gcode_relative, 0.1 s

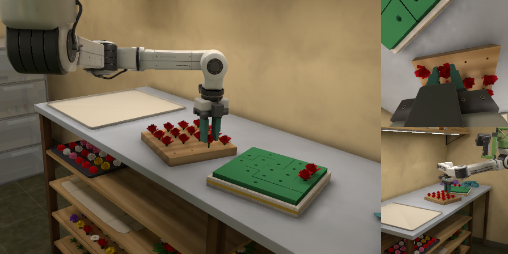R 827 -1 63, 0 0 -100, -96 27 0, 29. Base. Camera 9 -755 484, 66 67 -33, 73 -69 4

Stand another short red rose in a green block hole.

G91 G1 X0.4 Y-1.4 Z12.4 A0.0 B0.0 C0.0 S27.8
